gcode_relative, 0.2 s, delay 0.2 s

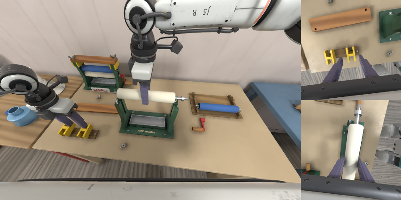R 414 18 240, 0 0 -100, -99 11 0, 43. L 349 336 123, 0 0 -100, -11 -99 0, 58. Base. Camera 147 0 547, 63 0 -77, 0 -100 0

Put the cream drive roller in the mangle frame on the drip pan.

T1 G91 G1 X-0.1 Y-0.8 Z-11.9 A0.0 B0.0 C0.0 S32.8
